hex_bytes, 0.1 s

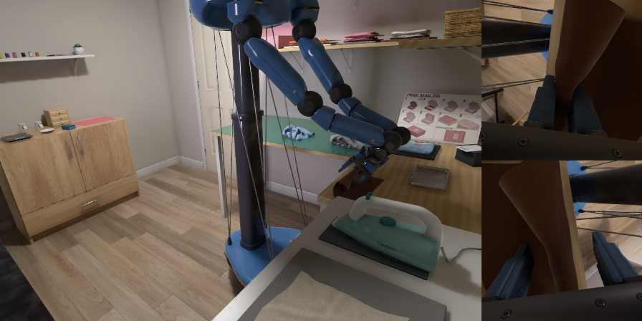R 422 512 1083, -46 79 41, -59 -62 52, 72. L 495 515 1166, -48 77 43, 57 64 -51, 20. Base. Camera 1380, -2 36 93, 100 6 0

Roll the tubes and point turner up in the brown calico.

80C7FE7E68D87F77FC3C9800800800800800800D1F800800800
